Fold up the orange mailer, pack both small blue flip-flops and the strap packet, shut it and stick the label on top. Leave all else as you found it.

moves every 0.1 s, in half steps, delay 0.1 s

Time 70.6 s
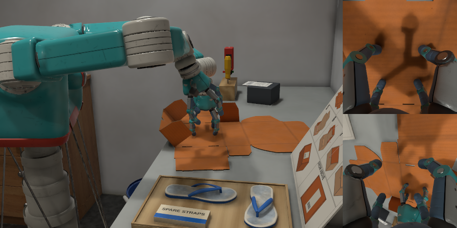C516 R526573510539591514440513579085t500451623i549500623m500549623r450500623e488514433 L524602553500600500573500569086t500550623i549500623m500451623r451500623e476521598

R588530463514508505500
R588530463513508503500
R576528468510506504500
R543514481 Li495500501m500501500
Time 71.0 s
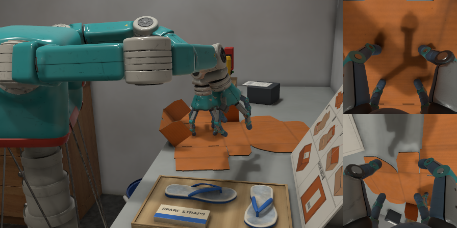C516 R545580502536591521444503583085t500451623i549500623m500549623r450500623e488522430 L524602553500600499573500569086t500550623i550500623m500450623r451500623e476521599

hold
R502498501501500498500
hold
R500500500 Li495500502
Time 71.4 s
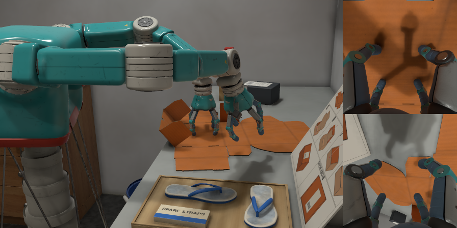C516 R551582500535591523445500584085t500451623i549500623m500549623r450500623e488524431 L524602553500600499573500569086t500550623i550500623m500451623r451500623e476521599

Rt500506501i494500500m500494500r506500500 L499518502
Rt500512501i488500500m500488500r512500500 L499520502
R500508500t500512500i488500500m500488500r512500500 L499524502r495500500
R502532501t500507500i492500500m500492500 L497528503
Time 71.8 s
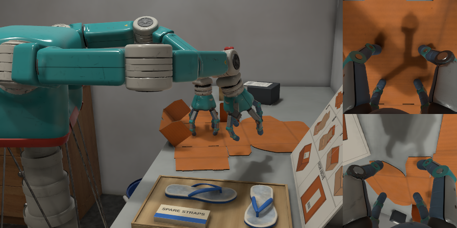C516 R551582500536590523445500584075t500456623i545500623m500545623r455500623e488524430 L524602553500600500573500569085t500550623i550500623m500451623r451500623e476521599

R502554501t500509498i487500498m500487498r513500498 L497530503
R503562500t500503500i496500500m500496500r504500500e500526506 Lm500499500
R504560501t500508498i488500497m500489497r511500497
R503546505t500499501i502500501m500502501r498500501 Li494500502
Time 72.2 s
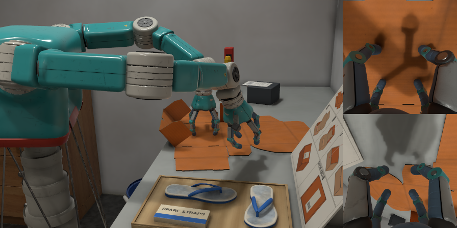C516 R551592500536591523445500584052t500467622i533500623m500533622r467500622e488529432 L524602553500600500573500569085t500550623i550500623m500451623r451500623e476521598

R501532508r498500501
R502514513
R502502515
R503500518i504500501 Lr495500501
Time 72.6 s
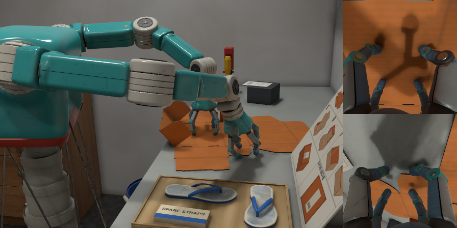C516 R551599501536590523445500584052t500467623i531500622m500533623r467500623e488533434 L524602553499600500573500569085t500550623i550500623m500451623r451500623e476521598

R504500517
R502498515i504500501
R500496516i503500501
R498490517 Lm500499501
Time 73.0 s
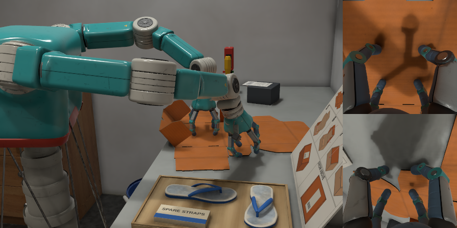C516 R551599504536591522446501584054t500466623i535500623m500534623r466500623e489533436 L524602553500600500573500569085t500550623i550500623m500451623r451500623e476521598

R497484519 Lr494500502
R497478519507500501500i499500500 Li493500502
R497474521511500502500i497500500
R496474526513500501500i496500500 Li493500501
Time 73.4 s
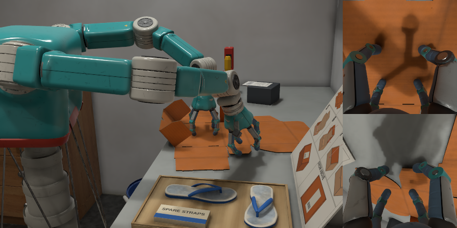C516 R552596504536590523445501584054t500466623i539500624m500534623r466500623e489532436 L524602553500600500573500569085t500550623i550500623m500451623r451500623e476521598

R495474530513500501500i494500500
R494474534514500502500i492500499 Lm500499500
R495478527511498502500i491500499
R497488497499492502500i491500499 Lr493500500
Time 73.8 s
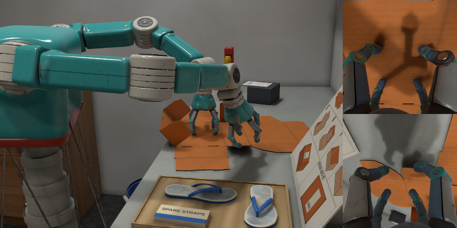C516 R552590506536589528445496583054t500466623i539500623m500534623r466500623e489530435 L524602553500600500573500569085t500550623i550500623m500451624r452500624e476521599

R499502467489488501500i493500500 Li492500501
R501528456490498499500i495500500e493500478 Lr493500500
R500544466497506500500i501500500e495510485 Lm500499500
R500530484i503500500
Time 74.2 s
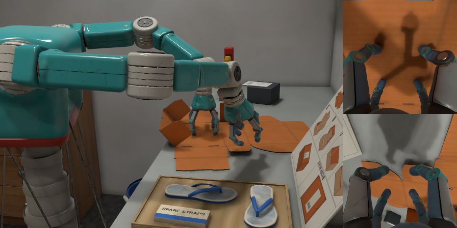C516 R551591501535590526440500580054t500466623i531500623m500534623r466500623e488529432 L524602553500600500573500569085t500550623i550500623m500451623r451500623e476521599

R501510496
hold
Lm500499500
hold
Lr493500501
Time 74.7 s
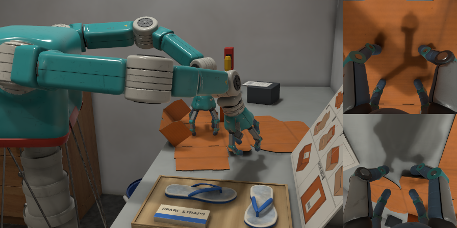C516 R551595499535590525442500581054t500466623i534500623m500534623r466500623e487531431 L524602553500600500573500569085t500550623i550500623m500451623r451500623e476521599

R504500501
hold
Li492500502
hold
Lr492500500
hold
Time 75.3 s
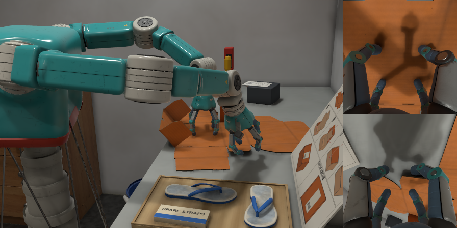C516 R551595499535590525442500581054t500466623i534500623m500534623r466500623e488531431 L524602553500600500573500569085t500550623i550500623m500451623r451500623e476521599

R502508513499502502500 L499528502
R502516528 L499524502
R503504540500498500500 L499522502
R504480541501492498500 L499518502
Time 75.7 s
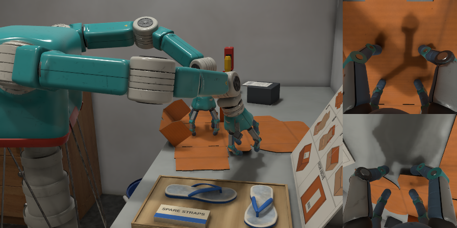C516 R551597503535591525442500582054t500466623i534500623m500534623r466500623e488532434 L524602553499600500573500569086t500550623i549500623m500450623r450500623e476521598

R504464544501488498500 Li492500501
R505460546501488498500i498500500 Lm500501500r493500501
R506462548501486498500 Li493500501
R506466551501486498500i498500500 Lr494500501
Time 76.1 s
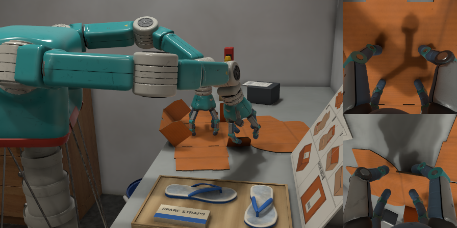C516 R552591511534590528437500577054t500466623i536500623m500534623r466500623e490530440 L524602553499600500573500569086t500550623i548500623m500450623r450500623e476521599

R507478553501486498500i497500500
R507488556501486498500
R505502558501488498500i496500500 Li494500501
R507514556501492498500
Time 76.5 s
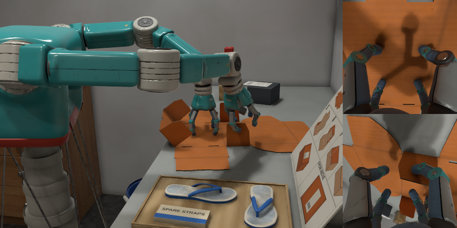C516 R553585525531589532428500569054t500466623i535500623m500534623r466500623e491529449 L524602553500600500573500569085t500550623i549500623m500451623r450500623e476521599

R508524552501494498500 Lr494500500
R507532543 Li494500500
R506538532
R504542522 Lr495500500
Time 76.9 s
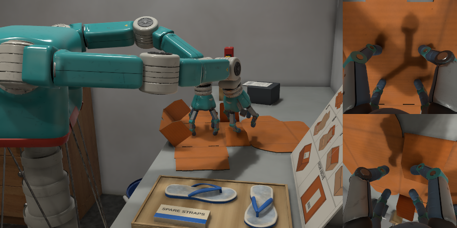C516 R554591535530589534425500566054t500466623i533500623m500534623r466500623e491533461 L524602553500600500573500569085t500550623i549500623m500451623r450500623e476521599

R502532513e496512523
Li494500501
R499482492i502500500
R497452479
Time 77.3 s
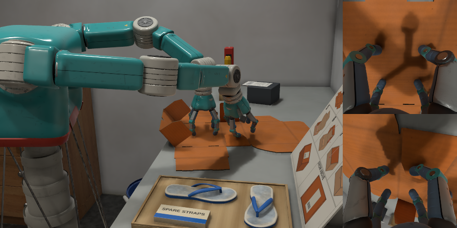C516 R554596538530589534425500566054t500466623i531500623m500534623r466500623e490536466 L524602553500600500573500569085t500550623i549500623m500451623r450500623e476521599

R498432469500502500500i503500500
R496432468 Li494500501
R496442465496504505500
R494458461488508508500 Li495500501
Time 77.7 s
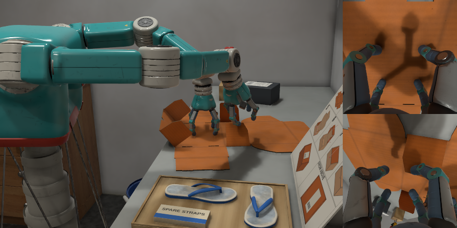C516 R553584532531589534426501567054t500466623i534500623m500534623r466500623e492529457 L524602553500600500573500569085t500550623i549500623m500451623r450500623e476521599

R493484454478510513500 Lm500499500r495500501
R491514447469514518500
R493536459474512515500
R496548478486506509500
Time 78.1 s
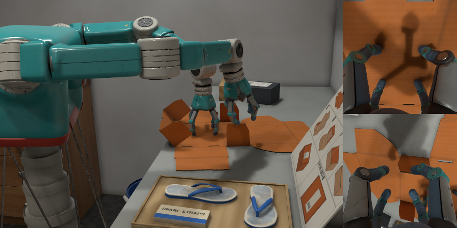C516 R551581520524596514432506573054t500466623i534500623m500534623r466500623e492524456 L524602553500600500573500569085t500550623i549500623m500451623r450500623e476521599

R499556489e499522507
R500558497500502500500 Lm500501500
R502540501 Lr495500500
R503516500
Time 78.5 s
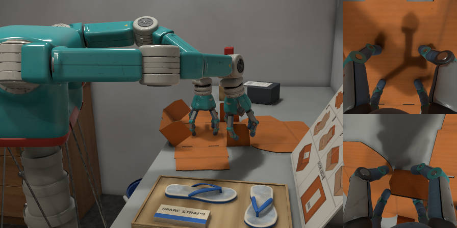C516 R550592518521597511433507574054t500466623i534500623m500534623r466500623e492529458 L524602553500600500573500569086t500550623i549500623m500450623r450500623e476521599

hold
Li495500502
Lr496500501
R500500500
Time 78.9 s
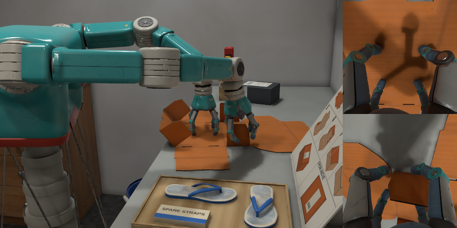C516 R551594518522597511433507574054t500466623i534500623m500534623r466500623e492530459 L524602553500600500573500569085t500550623i549500623m500451623r450500623e476521599

Rt500505500i496500500m500495500r505500500
L499520502
Rt500506500i496500500m500495500r505500500 L499522502i495500501
Rt500506500i496500500m500495500r505500500
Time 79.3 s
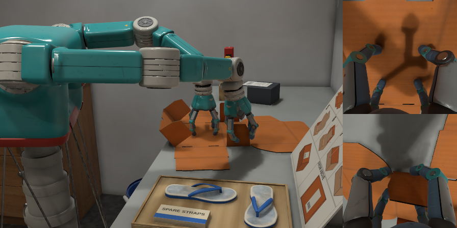C516 R550594518522597511433507574047t500470623i531500623m500531623r470500623e492530458 L524602553500600500573500569085t500550623i549500623m500451623r451500623e476521598

Rt500505500i496500500m500495500r505500500 L499524502
Rt500506500i496500500m500495500r505500500
Rt500505500i496500500m500495500r505500500
Rt500505500i496500500m500495500r505500500
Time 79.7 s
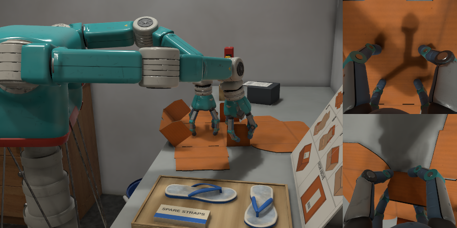C516 R550594518522597511433507574035t500477623i527500623m500525623r475500623e492530458 L524602553500600500573500569085t500550623i550500623m500451623r451500623e476521598

Rt500505500i496500500m500495500r505500500 Li494500501
Rt500505500i496500500m500495500r506500500
Rt500505500i496500500m500495500r506500500 Lr495500500
Rt500505500i496500501m500495500r506500500
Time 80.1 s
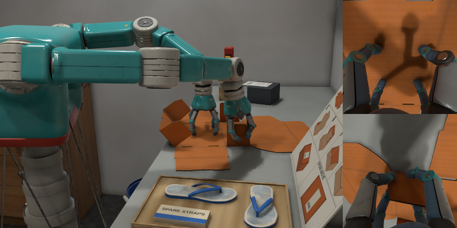C516 R550594518522597511433507574023t500483623i523500623m500520623r481500623e492530458 L524602553500600500573500569085t500550623i550500623m500451623r451500623e476521598

Rt500505500i496500501m500495500r506500500
Rt500505500i495500500m500495500r506500500 Lm500499500r494500501
Rt500506500i494500500m500494500r506500500
Rt500506500i494500500m500494500r506500500 Li493500501
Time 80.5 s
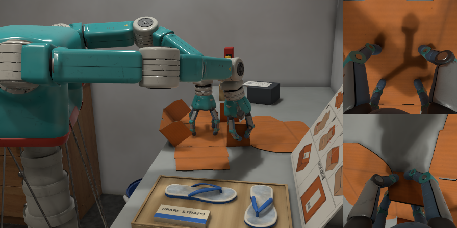C516 R550594518522597511433507574012t500489623i518500624m500515623r487500624e492530458 L524602553500600500573500569085t500550623i550500623m500451623r451500623e476521598

R500498500500500497500t500506500i494500500m500494500r506500500
R493492502496500483500t500500499i494500499m500494499r502500499
R486486504494500471500i493500499m500499499
R482484503493500465500i494500500
